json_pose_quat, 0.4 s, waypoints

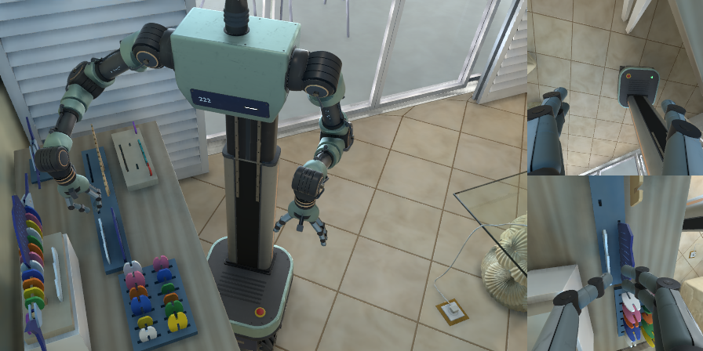R 332 -412 203, -12 18 -98, -56 80 22, 12, tips 0 -12 145, 12 17 146, -12 16 147. L 260 259 219, 0 0 -100, 0 -100 0, 126, tips 0 75 145, 12 -74 147, -12 -74 147. Base. Camera 1146 345 1375, -68 -16 -72, -26 97 3
{"right": {"position": [0.332, -0.412, 0.203], "rotation": [0.030, 0.301, -0.947, -0.105], "gripper": 0.012, "thumb": [0.000, -0.012, 0.145], "index": [0.012, 0.017, 0.146], "middle": [-0.012, 0.016, 0.147]}, "left": {"position": [0.260, 0.259, 0.219], "rotation": [0.000, -1.000, 0.000, 0.001], "gripper": 0.126, "thumb": [0.000, 0.075, 0.145], "index": [0.012, -0.074, 0.147], "middle": [-0.012, -0.074, 0.147]}, "base": [0.000, 0.000, 0.000]}

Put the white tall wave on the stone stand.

{"right": {"position": [0.341, -0.398, 0.105], "rotation": [0.031, 0.311, -0.944, -0.102], "thumb": [0.000, -0.013, 0.145]}, "left": {"rotation": [-0.001, -1.000, 0.000, 0.001]}}
